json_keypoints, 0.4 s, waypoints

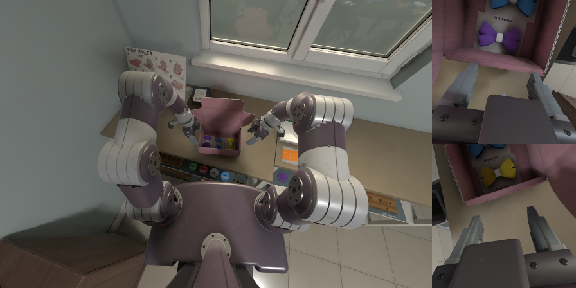R 421 -156 118, 4 37 -93, 99 -17 -3, 69. L 430 132 86, -1 -23 -97, -100 4 0, 79. Base. Camera 4 4 761, 49 2 -87, 5 -100 0
{"right": {"points": [416.2, -201.2, 229.0, 377.2, -148.9, 118.9, 464.9, -164.1, 116.6]}, "left": {"points": [430.9, 159.0, 203.3, 380.7, 133.7, 86.4, 479.3, 129.8, 86.5]}, "base": [0.0, 0.0, 0.000]}

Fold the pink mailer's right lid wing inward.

{"right": {"points": [468.7, -230.7, 215.8, 423.4, -168.0, 111.9, 521.1, -173.3, 112.1]}, "left": {"points": [429.8, 155.5, 193.6, 380.4, 131.9, 76.0, 478.8, 128.0, 76.7]}}
